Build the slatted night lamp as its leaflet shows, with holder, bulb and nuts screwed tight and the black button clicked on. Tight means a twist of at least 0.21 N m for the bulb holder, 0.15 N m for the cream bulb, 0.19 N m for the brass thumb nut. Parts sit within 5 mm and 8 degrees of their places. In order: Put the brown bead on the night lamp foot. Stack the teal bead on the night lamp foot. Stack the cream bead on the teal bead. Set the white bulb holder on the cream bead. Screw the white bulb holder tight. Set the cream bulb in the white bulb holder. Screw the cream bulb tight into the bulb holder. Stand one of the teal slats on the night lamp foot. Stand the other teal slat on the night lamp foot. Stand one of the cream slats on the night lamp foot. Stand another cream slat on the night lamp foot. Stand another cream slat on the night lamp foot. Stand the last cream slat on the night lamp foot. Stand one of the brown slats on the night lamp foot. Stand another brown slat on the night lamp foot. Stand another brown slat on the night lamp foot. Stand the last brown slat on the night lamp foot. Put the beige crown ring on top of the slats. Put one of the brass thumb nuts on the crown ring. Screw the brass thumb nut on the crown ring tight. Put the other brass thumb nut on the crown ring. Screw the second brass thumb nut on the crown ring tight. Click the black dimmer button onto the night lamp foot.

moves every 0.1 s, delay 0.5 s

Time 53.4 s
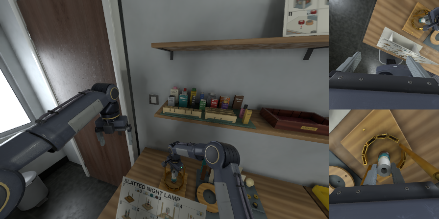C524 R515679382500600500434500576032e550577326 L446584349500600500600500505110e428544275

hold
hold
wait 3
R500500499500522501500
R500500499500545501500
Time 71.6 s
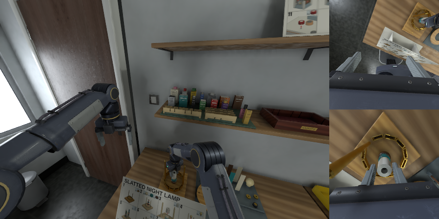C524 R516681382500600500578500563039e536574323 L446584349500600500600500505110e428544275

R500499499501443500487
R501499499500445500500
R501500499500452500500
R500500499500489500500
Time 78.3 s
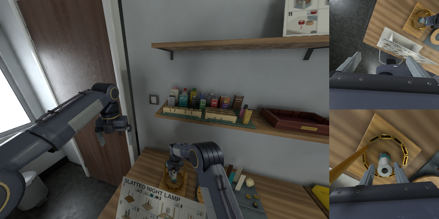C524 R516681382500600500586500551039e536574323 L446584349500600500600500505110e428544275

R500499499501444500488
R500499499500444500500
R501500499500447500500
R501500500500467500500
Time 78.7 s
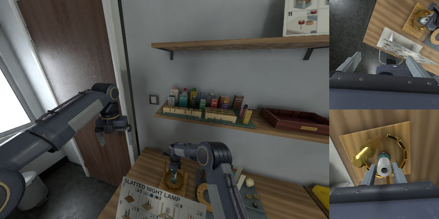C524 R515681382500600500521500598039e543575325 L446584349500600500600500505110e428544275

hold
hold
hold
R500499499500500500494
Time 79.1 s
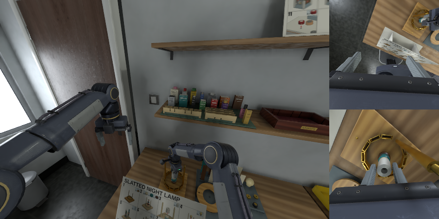C524 R515681382500600500443500582039e550578327 L446583349500600500600500505110e428544275

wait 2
R500499499500523500500
R500499499500545500500
R500499499500555500500
R500499499500555500500
R500499499500555500500e480495496
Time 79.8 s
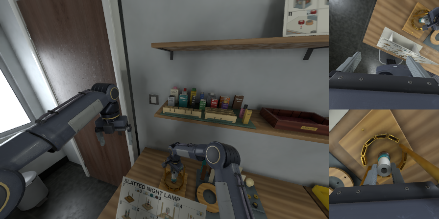C524 R516681382500600500435500576031e551578327 L446583349500600500600500505110e428544275

R500499499500555500500
R500499499500557500500
R500499499500553499514
R500499499500540499508
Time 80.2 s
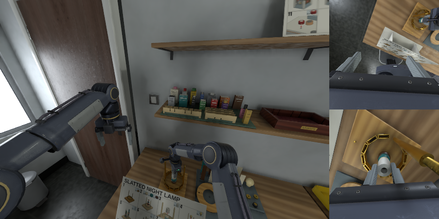C524 R516681382500600500492500600031e546576326 L446583349500600500600500505110e428544275

R500499499500527500500
R500499499500520500500
R500500499500519500500
R500500499500519500500
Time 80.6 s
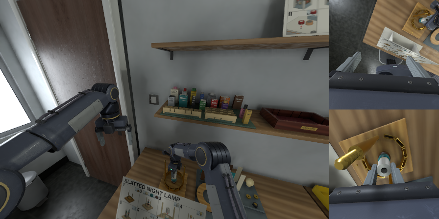C524 R516681382500600500567500574031e538574324 L446584349500600500600500505110e428544275

R501500499500513500500
R501499499500487500500
R500499499500461500500
R501499499501447500500
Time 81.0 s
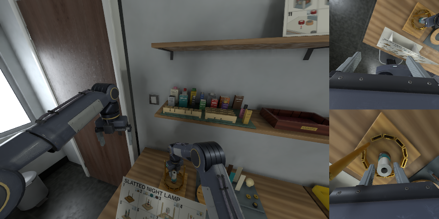C524 R515681382500600500591500542039e534574323 L446584349500600500600500505110e428544275

R501499499500443500500
R501499499500444500500
R500499500500444500500
R500499499500444500500
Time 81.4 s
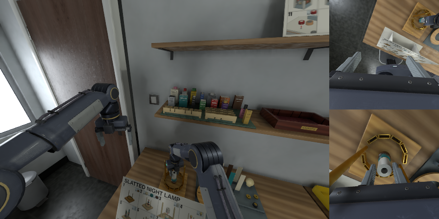C524 R515681382500600500590500543039e536574323 L446584349500600500600500505110e428544275

R500499499500444500487
R501500499500444500500
R501500499500451500500
R500499499500490500500
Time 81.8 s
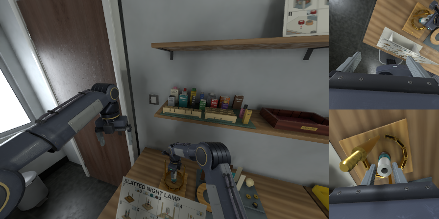C524 R516681382500600500530500595039e544575325 L446584349500600500600500505110e428544275

R500499499501531500500
R500499499501552500500
R500499499500557500494
R500499499500557501500e480495496
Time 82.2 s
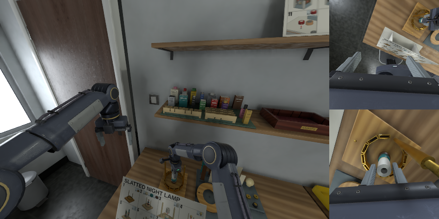C524 R516681382500600500451500587038e550578327 L446584349500600500600500505110e428544275

R500499499500557500500
R500499499500555500500
R500499499500556500515
R500499499500556500508
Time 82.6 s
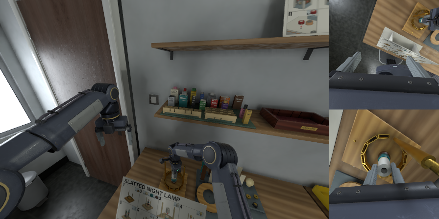C524 R516681382500600500491500600031e545576326 L446584349500600500600500505110e428544275

R500499499500552500500
R500499499500526500500
R500499499500496500500
hold
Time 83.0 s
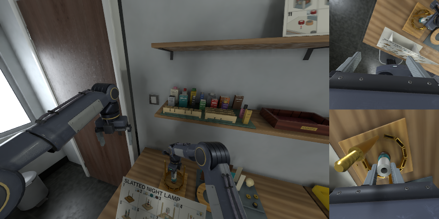C524 R516681382500600500567500574031e537574324 L446584349500600500600500505110e428544275

hold
hold
hold
R501500499500484500500
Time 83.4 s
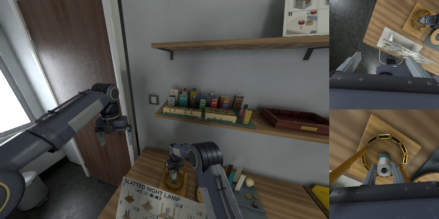C524 R516681382500600500595500530039e534574323 L446584349500600500600500505110e428544275

R501500499500468500500
R501499499500462500500
R500499499500461500500
R500499499500460500500
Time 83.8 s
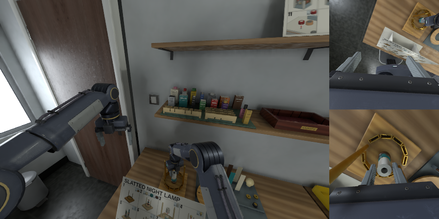C524 R516681382500600500593500537039e534574323 L446584349500600500600500505110e428544275

R500499500501464500500
R501499500501477500500
hold
hold
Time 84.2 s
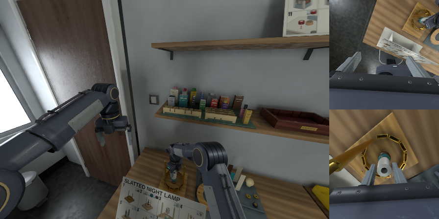C524 R516681382500600500563500577039e539575324 L446584349500600500600500505110e428544275

R500499499500501500484
hold
hold
hold
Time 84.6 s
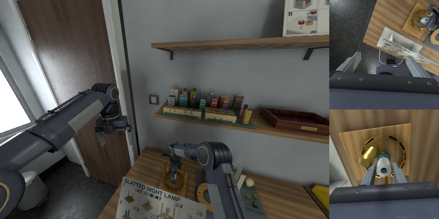C524 R516681382500600500533500595039e542575325 L446584349500600500600500505110e428544275

R500499499
hold
hold
hold
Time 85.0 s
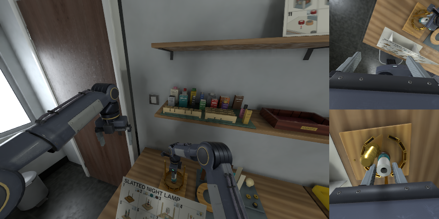C524 R516681382500600500533500594032e542575325 L446584349500600500600500505110e428544275

R500499499500503501500
R500499499500506501500
R500499499500508500500
R500499499500509500500
R501499499500507500500
R501499499500505500500
R501499499500504500500
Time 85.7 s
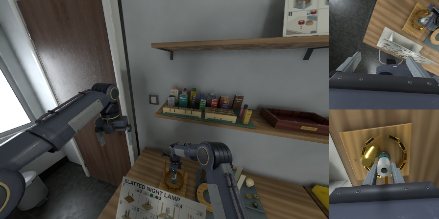C524 R516681382500600500535500594032e542575325 L446584349500600500600500505110e428544275

R501499499500503500500
R500499499500503500490
R500499499500503500500
R500499499500505500500
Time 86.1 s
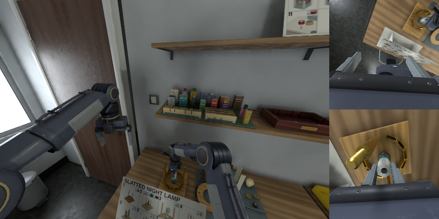C524 R516681382500600500544500590031e542575325 L446584349500600500600500505110e428544275

R500499499500507500500
R500499499500508500500
R500499499500508500500
R501499499500509500500
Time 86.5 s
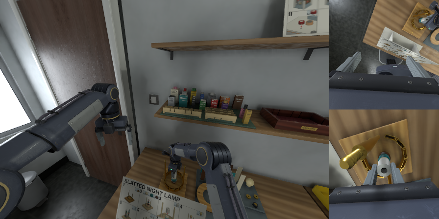C524 R516681382500600500548500588031e541575325 L446584349500600500600500505110e428544275

R501499499500509500500
R500499499500497500500
hold
hold
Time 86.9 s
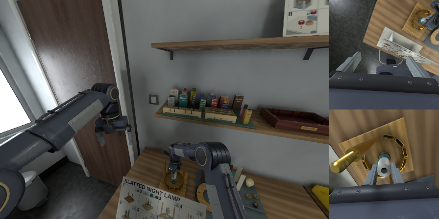C524 R516681382500600500556500583030e540575324 L446584349500600500600500505110e428544275

hold
hold
R500499499500499500515
hold
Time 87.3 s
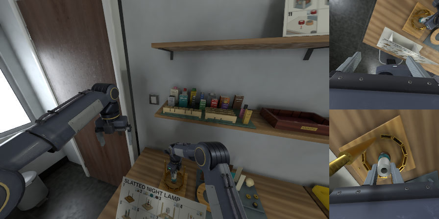C524 R516681382500600500558500581030e540575324 L446584349500600500600500505110e428544275

hold
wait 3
R501493499
R502480500
R506469504500501500513
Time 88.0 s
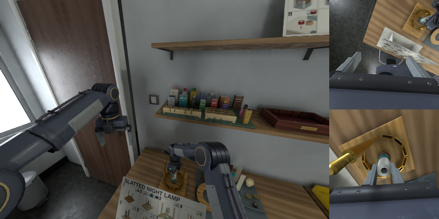C524 R515681382500600500558500582038e540575324 L446584349500600500600500505110e428544275

R516465511
R528468518
R538472522
R546475519
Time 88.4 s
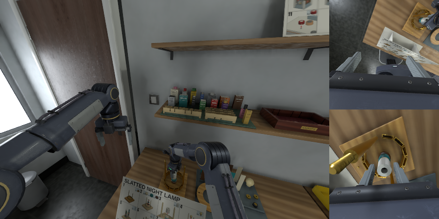C524 R516679382500600500557500582045e541573323 L446584349500600500600500505110e428544275

R551479510
R552484498
R552489485
R551493477
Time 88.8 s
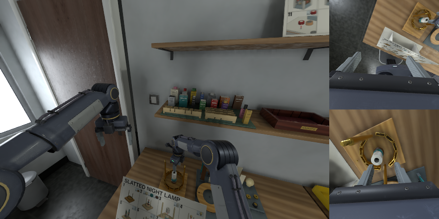C524 R524666388500600500558500581058e547570322 L446584349500600500600500505110e428544275

R551495472
R550497471
R550498472
R552499475
